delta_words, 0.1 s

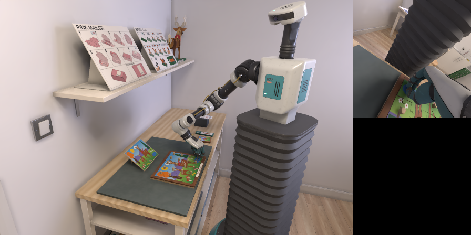R 137 693 1165, 6 100 1, 95 -5 -32, 4, tips 15 38 124, 24 57 126, 6 57 125, -10 42 59, -22 40 53. Base. Camera 742, 0 36 93, 100 -1 0

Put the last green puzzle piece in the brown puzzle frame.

R right 1 down 1 close 4t501507498i499498499m500497499r500501500l501500501 B500500500
